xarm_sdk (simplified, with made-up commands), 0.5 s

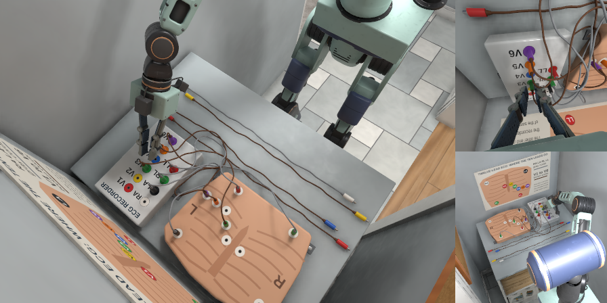R 699 -214 100, 57 8 -82, -16 99 -1, 18. Base. Camera 800 171 828, -28 -28 -92, -61 79 -5
arm.set_servo_cartesian([699.5, -214.0, 100.4, -179.3, 35.0, -170.5])
arm.set_gripper_position(108)
base.move(0.0, 0.0, 0.0)

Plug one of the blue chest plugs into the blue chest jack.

arm.set_servo_cartesian([669.3, -219.8, 145.3, -170.6, 23.2, -157.0])
base.move(0.1, 0.1, 0.0)
